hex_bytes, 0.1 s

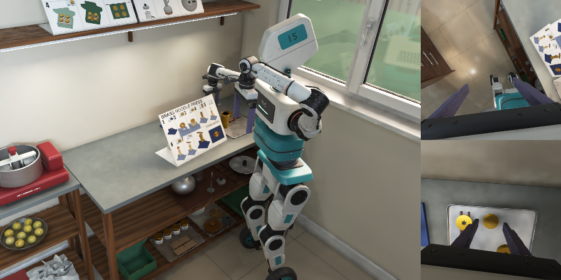R 65 1181 2362, 0 100 0, 81 0 59, 70. L 175 770 1403, 0 100 0, -33 0 95, 128. Base. Camera 1222, 3 52 85, 100 -5 0

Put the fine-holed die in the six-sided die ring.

8027F9850800800800742800800800800800800000800800800
